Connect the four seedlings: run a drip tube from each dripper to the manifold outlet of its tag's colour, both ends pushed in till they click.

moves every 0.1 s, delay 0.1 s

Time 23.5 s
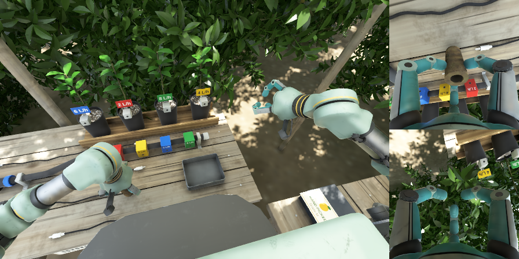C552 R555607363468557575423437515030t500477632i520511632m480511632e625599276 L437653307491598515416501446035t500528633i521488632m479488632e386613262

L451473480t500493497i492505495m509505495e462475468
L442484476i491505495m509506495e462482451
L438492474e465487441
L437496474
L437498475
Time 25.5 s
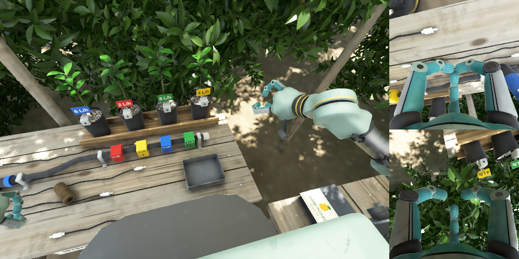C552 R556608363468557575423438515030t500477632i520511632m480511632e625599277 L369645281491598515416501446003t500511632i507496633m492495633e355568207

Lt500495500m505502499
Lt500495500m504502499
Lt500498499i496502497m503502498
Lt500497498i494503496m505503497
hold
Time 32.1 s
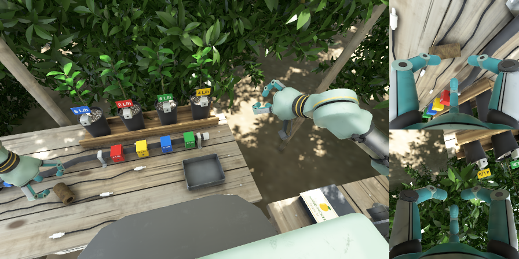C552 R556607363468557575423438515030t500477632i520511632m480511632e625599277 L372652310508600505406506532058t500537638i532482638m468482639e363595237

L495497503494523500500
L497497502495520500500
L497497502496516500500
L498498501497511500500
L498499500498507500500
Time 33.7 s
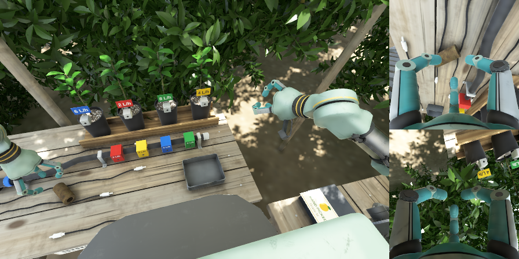C552 R556607363468557575423438515030t500477632i520511632m480511632e625599276 L370652311509599494420510558052t500530645i531482642m468482643e365595244

Lt500492501i503498503m496498503
Lt500498502i504498503m496498503
Lt500501501i504498502
hold
Li501499501
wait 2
L501511499
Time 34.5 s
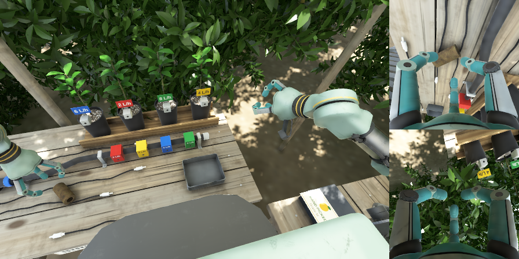C552 R556607363468557575423437515030t500477632i520511632m480511632e625599276 L370652311509599494419510558057t500523646i538478647m463479647e365595244

L501523498
L502534498
L502536498500501500500
L501534499
L501529499
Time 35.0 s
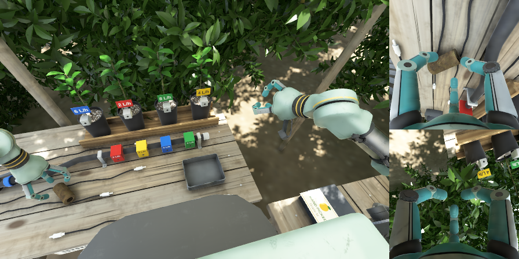C552 R556607363468557575423438515030t500477632i520511632m480511632e625599276 L371663311509599494420511559057t500523646i538478647m463479647e368601244

L501522499
L500515499500500501500e509512503
L501509499
hold
hold
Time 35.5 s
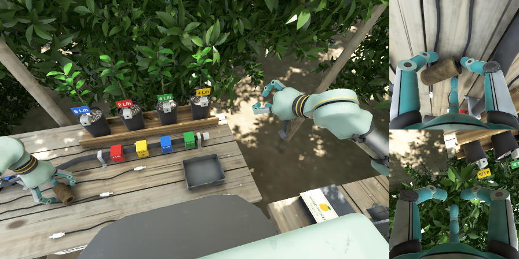C552 R556608363468557575423438515030t500477632i520511632m480511632e625599276 L371669311508599494420511559057t500523646i538478647m463479647e371605244

hold
hold
Li491505501m509505501
Li493504502m506504502
Li493504502m507504502
Li492505501m508505501
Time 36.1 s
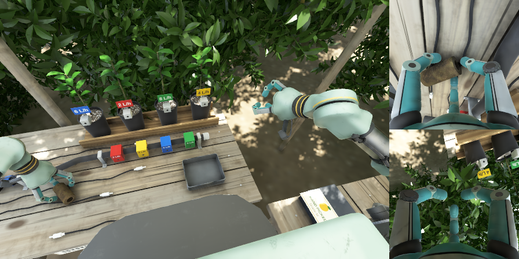C552 R556608363468557575423438515030t500477632i520511632m480511632e625599276 L371670311508599494420510559047t500523646i531482649m469482648e371605244

Li490506500m510505500
Li489506499m510506499
Li489506498m511506498
Li488506497m512506497
Li488504497m512504497
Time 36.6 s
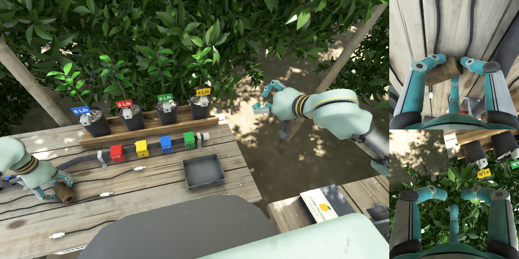C552 R556608363468557575423437515030t500477632i520511632m480511632e625599276 L371669311508599494420510559036t500523646i525488650m475488649e371605244

Li488502497m512501497
Lm511500498
hold
hold
L500493499
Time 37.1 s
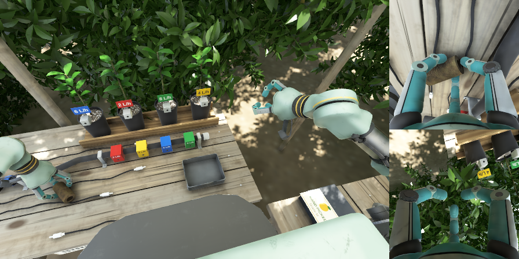C552 R556608363468557575423437515030t500477632i520511632m480511632e625599276 L371669311508599494420510559036t500523646i525489650m475489650e371605244

L500486498
L498477496503500503500
L496471493506500507500
L494471488509500512500
L493475485511500515500
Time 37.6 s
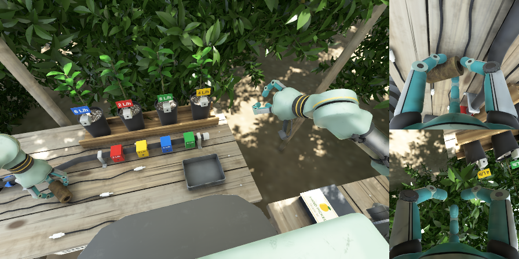C552 R556608363468557575423438515030t500477632i520511632m480511632e625599276 L370662310503600498419503559036t500523646i525489650m475489650e368601240

L493479483513500517500
L492482483514500518500
L491483482514500519500
L491485482514500519500
L490487481514500519500
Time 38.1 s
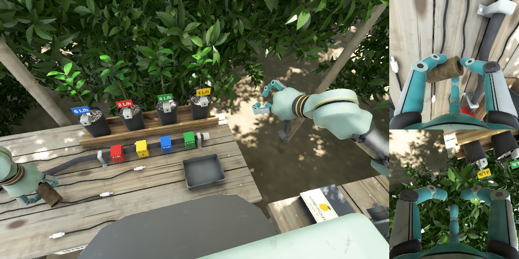C552 R556608363468557575423438515030t500477632i520511632m480511632e625599277 L366656304479597515422474557036t500523646i525489650m475489650e363597226

L490489480514500519500
L489491479514500519500
L488492478514500519500
L487494477514500518500
L486496476514500518500
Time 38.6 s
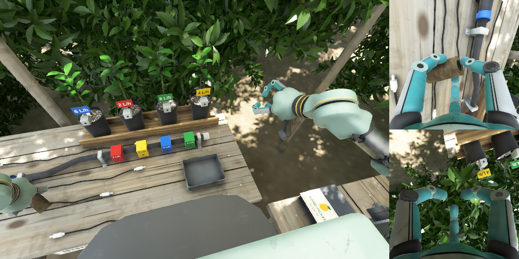C552 R556608363468557575423437515030t500477632i520511632m480511632e625599277 L361652298458586530431448550036t500523646i525489650m475489650e361593216

L485498475514500519500e501493471
L485499475514501519500
L485500475514501519500
L485500475514501519500
L485500475514500519500
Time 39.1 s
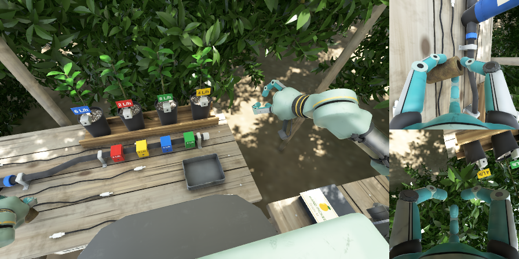C552 R556608363468557575423437515030t500477632i520511632m480511632e625599277 L354652288438564546449423538036t500523646i525489650m475488650e361588203

L485500474514500519500
L484500474514500519500
L484501474514500520500
L484501475514500520500
L484501475514500520500
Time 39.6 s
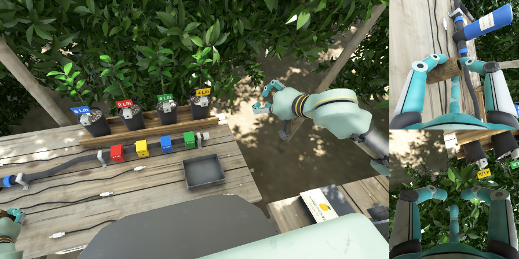C552 R556608364468557575423438515030t500477632i520511632m480511632e625599277 L347652279425537555470407522036t500523646i525489650m475488650e364591196

L485501476513500518500
L486501478512500517500
L489504481510500514500
L491507485509500511500
L495508490506500507500
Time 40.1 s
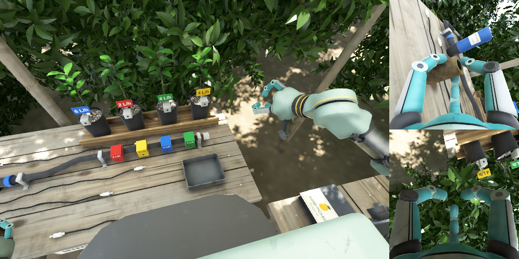C552 R556607364468557575423438515030t500477632i520511632m480511632e625599277 L342653272420512558491401507036t500523646i525489650m475488650e369597190

L498508494503500504500
L500505498
L500503499
L500501499
L500500499
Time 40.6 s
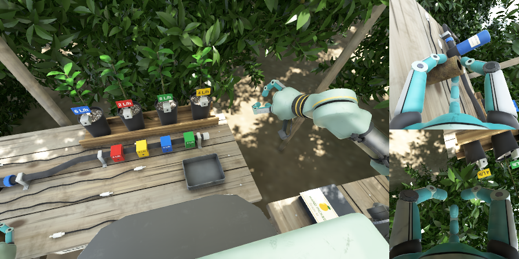C552 R555608364468557575423438515030t500477632i520511632m480511632e625599277 L341655270419507559494400505036t500523646i525489650m475488650e371600190

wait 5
L501499500
hold
hold
hold
hold
L501500499
L501501499
L500503499
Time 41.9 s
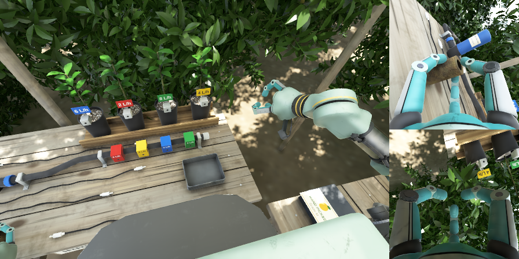C552 R556608364468557575423438515030t500477632i520511632m480511632e625599277 L341656271419508559494400505036t500523646i525489650m475488650e371601190

L500503499
L500504499
L501504499
L501504499
L501504499
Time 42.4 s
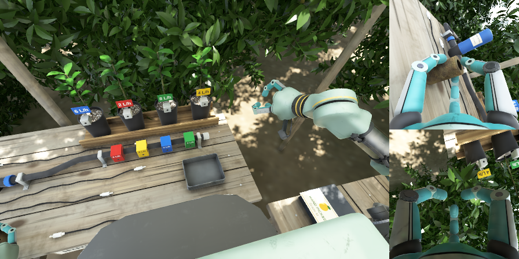C552 R556608364468557575423438515030t500477632i520511632m480511632e625599277 L341657271419508559494400505036t500523646i525489650m475488650e372602190

L500504499
L500504499
hold
L500498499
hold
